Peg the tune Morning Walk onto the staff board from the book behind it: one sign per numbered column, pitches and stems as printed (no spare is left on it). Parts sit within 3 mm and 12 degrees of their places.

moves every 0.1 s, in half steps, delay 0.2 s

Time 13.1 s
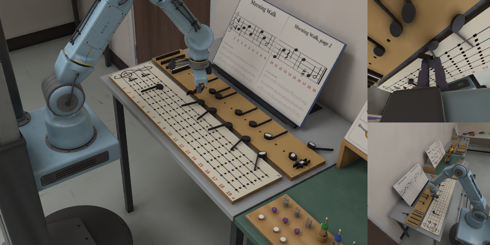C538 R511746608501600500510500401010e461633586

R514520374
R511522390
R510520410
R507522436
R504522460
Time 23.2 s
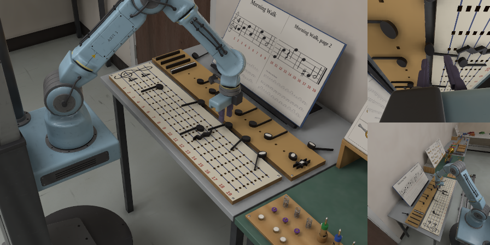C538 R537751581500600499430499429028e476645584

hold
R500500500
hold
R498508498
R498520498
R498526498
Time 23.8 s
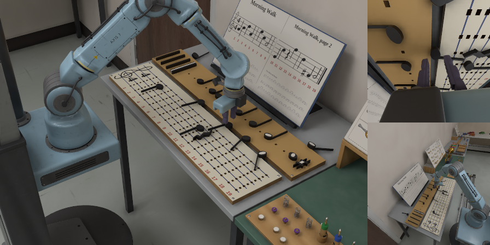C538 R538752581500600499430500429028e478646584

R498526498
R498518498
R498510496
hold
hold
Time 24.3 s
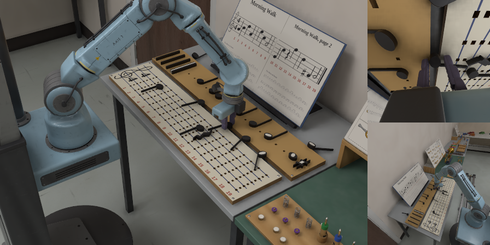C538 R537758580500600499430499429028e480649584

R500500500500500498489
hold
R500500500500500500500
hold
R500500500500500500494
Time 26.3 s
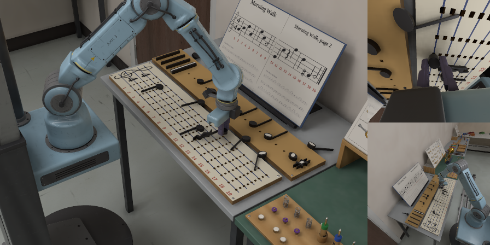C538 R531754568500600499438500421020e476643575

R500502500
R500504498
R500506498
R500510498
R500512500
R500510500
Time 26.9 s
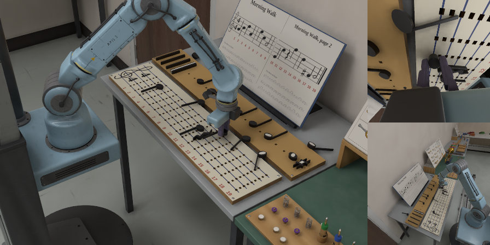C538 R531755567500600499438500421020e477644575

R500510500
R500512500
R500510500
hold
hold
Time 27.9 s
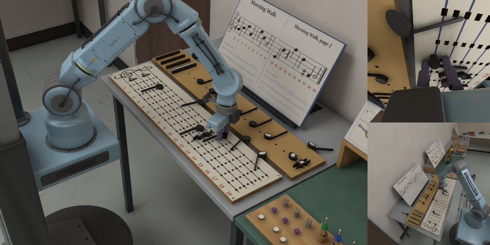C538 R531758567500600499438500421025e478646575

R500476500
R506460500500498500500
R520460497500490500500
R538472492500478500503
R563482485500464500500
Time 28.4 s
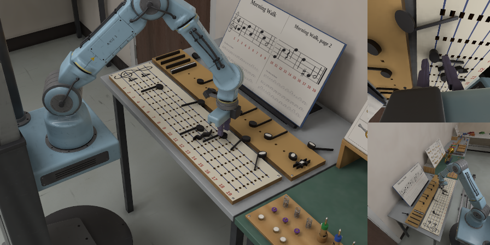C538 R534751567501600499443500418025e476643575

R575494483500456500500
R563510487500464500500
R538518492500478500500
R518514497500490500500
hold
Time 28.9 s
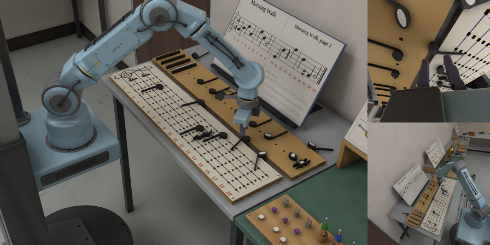C538 R549751563500600499469499405028e483651570

hold
hold
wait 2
R498512500
R498524498
R498528498
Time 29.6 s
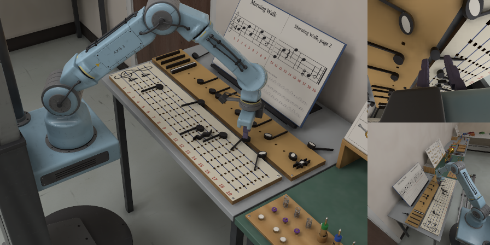C538 R549752564500600499469499405028e484652570

R500522498
R500514498
R500506496
R498502496
hold
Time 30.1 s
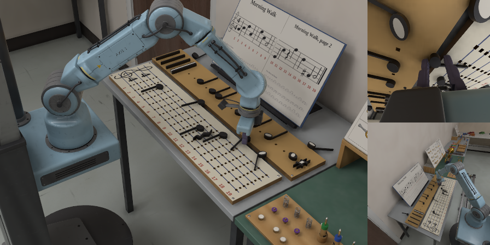C538 R549757563500600499469499405028e486655569

R500500500
R500500500500500500489
hold
R500500500
hold
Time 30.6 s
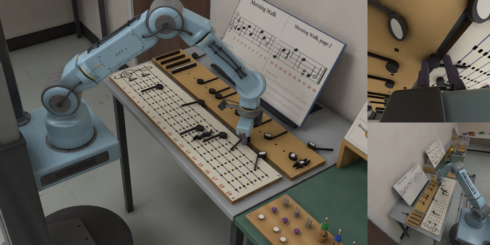C538 R549758563500600499469499405020e486655569

R500500500500500500494
hold
R500496500
R500478500
R498460500e482478491
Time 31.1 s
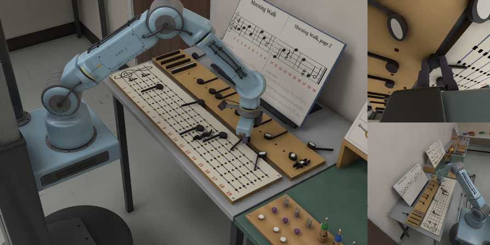C538 R548757563500600499469499405020e486654569

R492460492500506500500e480476489
R485472481500514500500
R471484471500522500500
R458492458500530500500
R454502450500534500500
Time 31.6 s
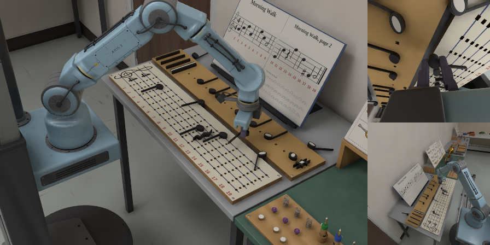C538 R544749558501600499457499410020e481648567

R458514454500532500500
R469522467500524500500
R481522481500514500500
R490516490500506502500
hold
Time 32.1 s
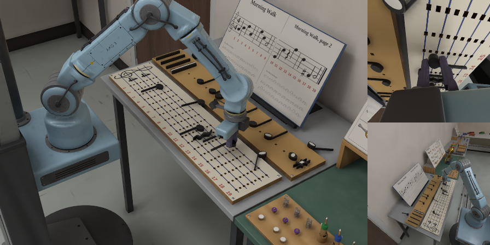C538 R536753549501600499439500421020e478646564

R500500500500500500500
hold
hold
R500502500
R498506500
R498510500
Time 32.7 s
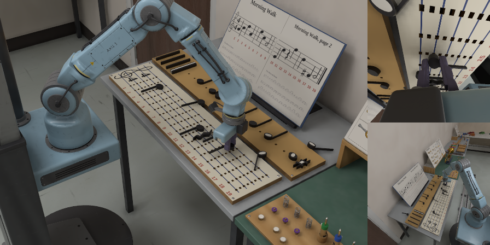C538 R535754549500600499438500421020e479646563

R500510500
R500510500
R500510500
R500512500
R500512500
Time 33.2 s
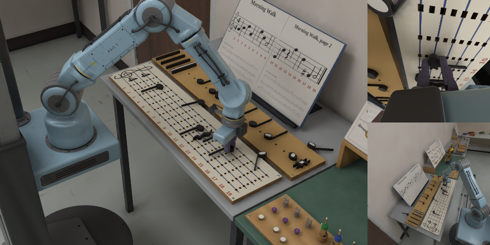C538 R535756548500600499438500421020e480647563

hold
hold
hold
R500500500500500500510
R500500500500500500505
hold
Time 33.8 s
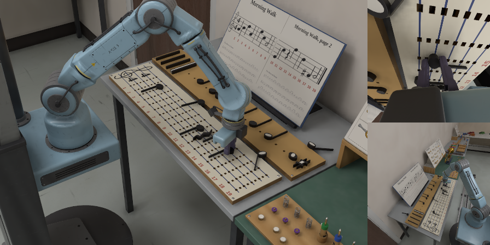C538 R535758548500600499438500421023e480648563

hold
hold
hold
R500490500
R502468502
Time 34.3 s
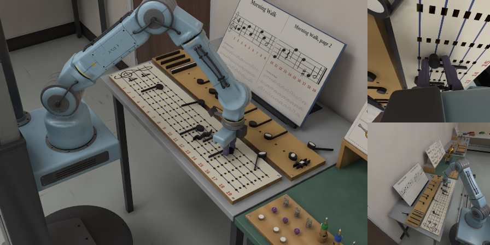C538 R535758548500600499438500421025e480648563

R508458506
R520460511
R539472520500500500503
R559482531
R578490542
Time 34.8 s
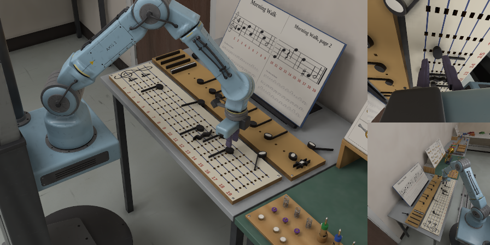C538 R541748552500600499438500421028e478646565

R592494548
R594500550
R582510542
R563516531
R541522522
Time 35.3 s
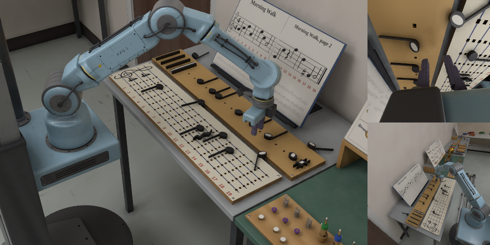C538 R564748564500600499438499421028e490660572

R521520513
R510510504
hold
hold
hold
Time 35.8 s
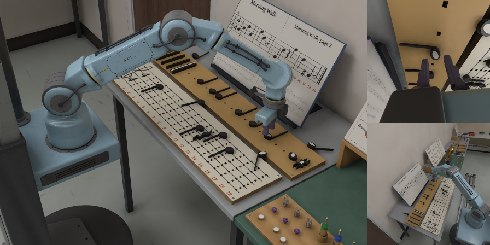C538 R568751566500600499438500421028e494667573

R500514498
R500526498
R498530498
R498524498
R498514498
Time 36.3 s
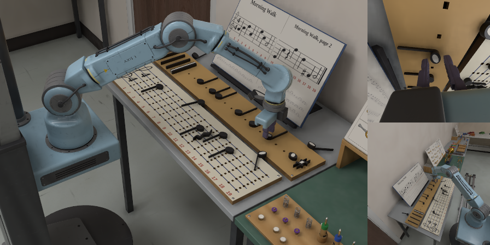C538 R568756566501600499438500421028e495669573

R498506498500500500489
R498500498
hold
hold
R500500500500500500494
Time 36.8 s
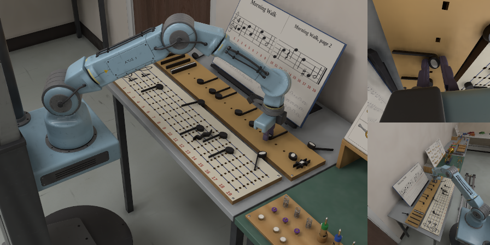C538 R567757565500600499438500421020e495669573

hold
R500496500
R500478500
R498460502
R484456507
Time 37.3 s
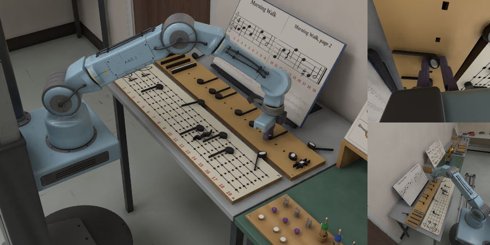C538 R567756565501600499438500421020e495668573

R467462513
R443472521
R422482533
R402488542
R390492547
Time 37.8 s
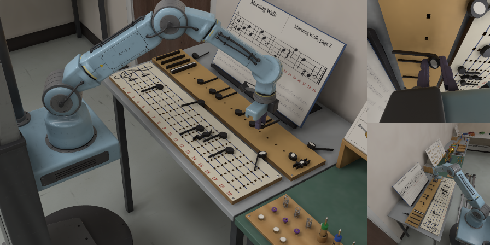C538 R553747571501600499438500421020e486655576

R386494549
R384496549
R384498547500500502500
R386500547
R384510549
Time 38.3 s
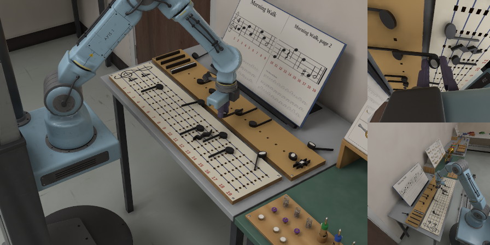C538 R522746584501600500438500421020e468637583

R386522549
R400526542
R416522534
R441522523
R463522516
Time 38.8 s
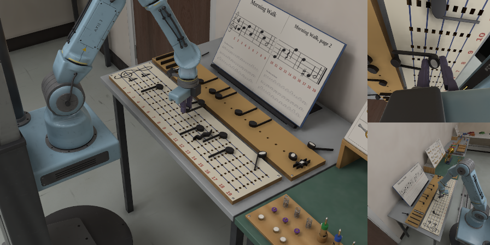C538 R497751594500600500438500421020e455630589

R484514507
hold
hold
hold
hold
hold
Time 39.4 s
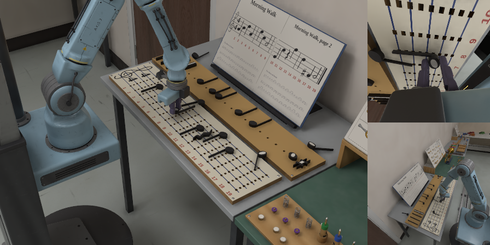C538 R492754596500600500438500421020e455630591

R500502500
R500504498
R502506498498500498500
R502508498
R500512500500500500500
R498512500
R500510500
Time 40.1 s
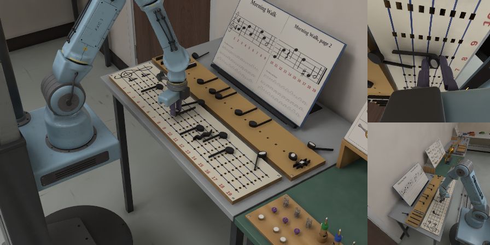C538 R493756596501600499438500421020e457632592

R500510500
R500508500
hold
hold
R500502500500500500510
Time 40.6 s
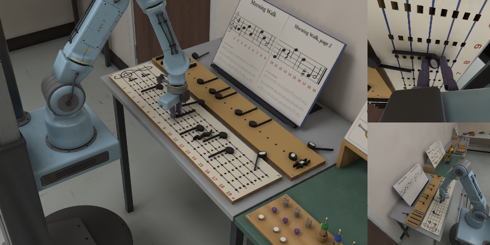C538 R493758596501600499438500421020e459633592

R500502500500500500505
hold
hold
R500496500
R500478502
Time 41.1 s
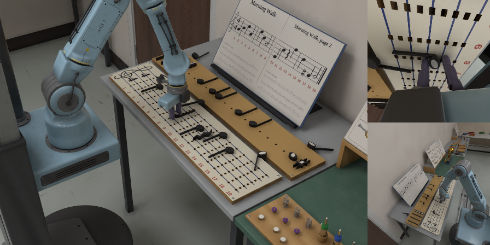C538 R493758596501600499438500421025e459633592

R502460504
R510458508
R521468515500504500503
R537480528500508500500
R548486536500510500500e513512515
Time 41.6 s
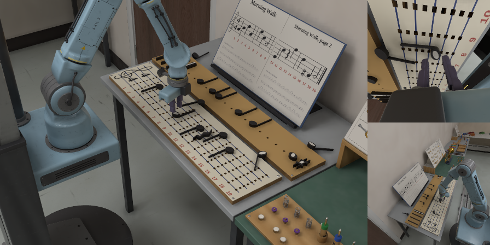C538 R496749599501600499437500423028e453629592

R562492547500512502500
R568496551500516500500
R562506549500514500500
R550510540502510500500
R537518528502508500500
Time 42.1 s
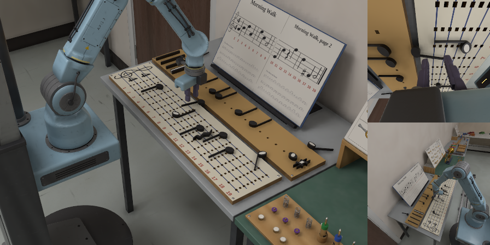C538 R510748610500600499428499430028e459635599

R523522517
R510516508500502500500
hold
hold
hold
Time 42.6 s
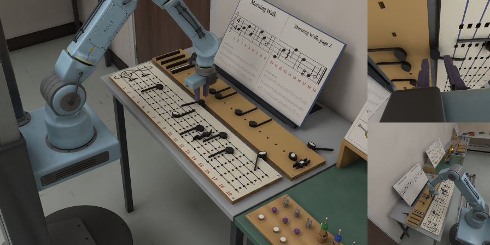C538 R516752614500600500426500433028e464640602

R500510498
R500522498500500498500
R500528498
R498524498
R498514498
R496506498
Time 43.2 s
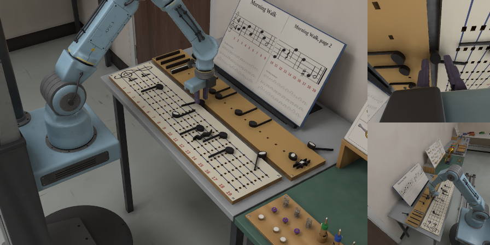C538 R516757614501600500426500433028e466642603

hold
hold
R500500498500500500489
hold
R500500500
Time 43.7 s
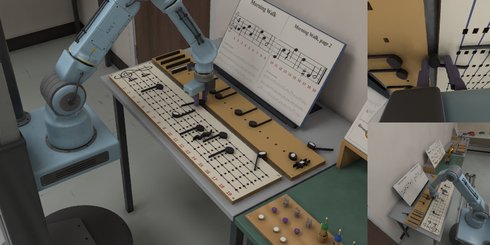C538 R515758614501600500426500433028e466642603

hold
R500500500500500500494
hold
R500496500
R500478500
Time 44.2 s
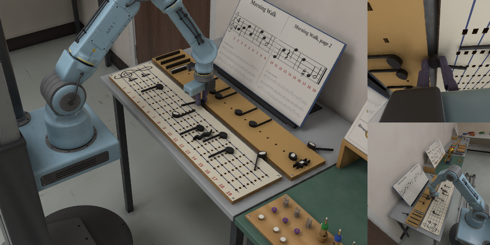C538 R515758613501600500426500433020e466642603

R498462500
R488462497500498500500
R474474493500494502500
R450482488500488502500
R433490483500484500500
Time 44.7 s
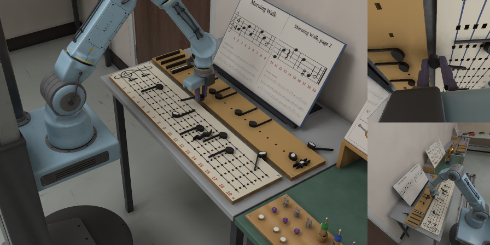C538 R513750613500600500427500432020e461637601

R427504481500484500500
R431516481500484500500
R449522486500488500500
R468522491500492500500
R486514497
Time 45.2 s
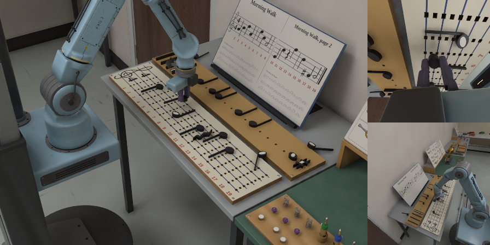C538 R495752608501600500437501422020e454632597

hold
hold
hold
hold
hold
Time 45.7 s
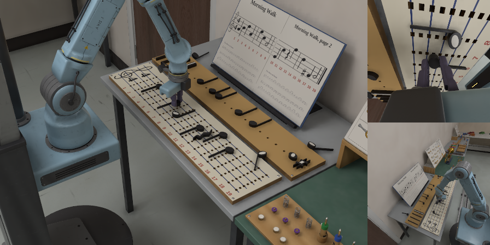C538 R494754608501600500438500421020e455632597

R500502498
R500504496498498500500
R500506498
R500508500500498500500
R500510500
R500512498
R500512500
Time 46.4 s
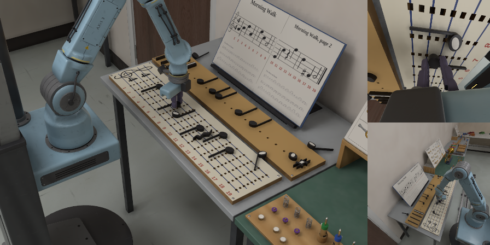C538 R494756607501600500439500420020e456633598

R500512500
R500508500
hold
hold
R500502500500500500510
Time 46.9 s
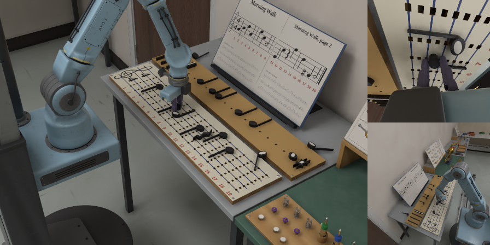C538 R494758607501600500439500420020e458634598

R500502500500500500505
hold
hold
R500488500
R500468500
R504456508
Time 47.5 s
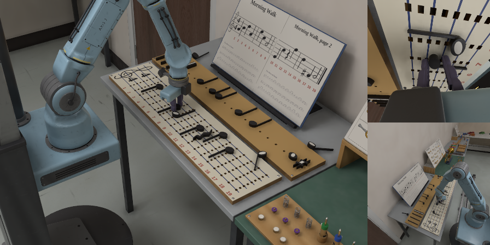C538 R494757607500600500439500420025e457634598

R511460519
R522470537500500500503
R530480555
R539490572
R546494586
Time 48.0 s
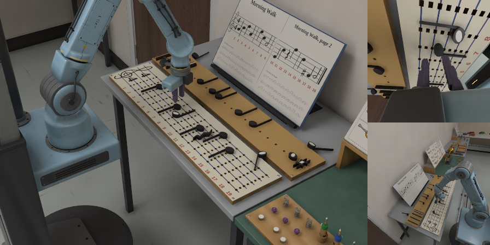C538 R497748613501600500439500420028e452631600

R550496592500502500500
R552498594
R546504586
R541512578
R531520559
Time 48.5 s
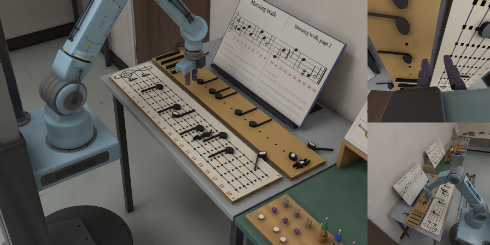C538 R510747637500600499439500421028e457641613

R522524539
R511520521
R504510506
hold
hold
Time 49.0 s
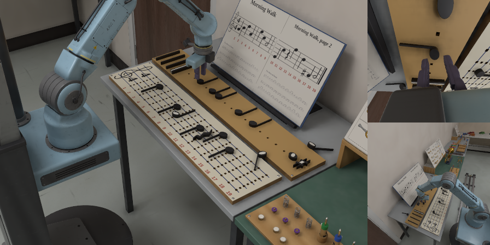C538 R516752649500600499439500421028e461648619

hold
R500512500500502500500
R498522500
R498526498
R498522498
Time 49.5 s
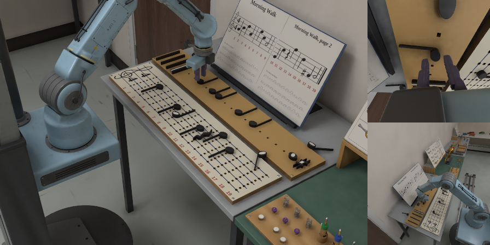C538 R516754648500600499438500422028e462649620

R498516498
R498508496
hold
hold
R498500502500500500489
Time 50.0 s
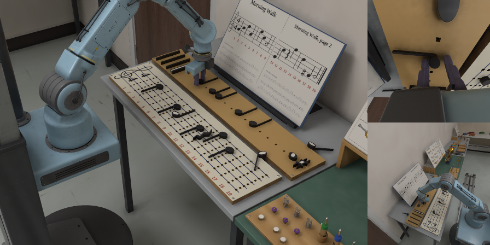C538 R515758648500600500438500422028e463650621

hold
R500500500
R502500498500500500494
hold
R500500500
